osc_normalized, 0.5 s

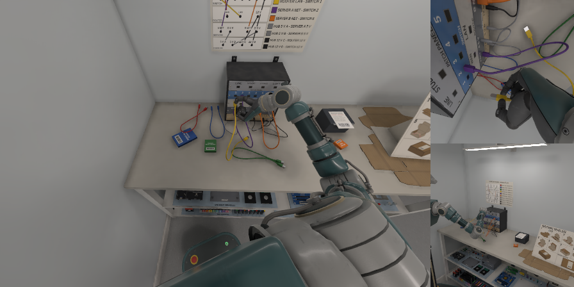R 564 -294 198, 80 59 -8, -10 0 -100, 1, tips 16 34 107, 19 55 108, 6 45 63, -10 43 56, -22 41 51. Base. Camera 119 -32 632, 53 -21 -82, -37 -93 0

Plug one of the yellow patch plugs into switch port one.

[0.236, -0.106, -0.140, 0.019, 0.038, -0.025, 1.00, 0.000, 0.000, 0.000, 0.000, 0.000, 0.000, 0.000, 0.000, 0.000, 0.000, 0.000, 0.000, 0.000, 0.000, 0.000, 0.000, 0.000, 0.000]
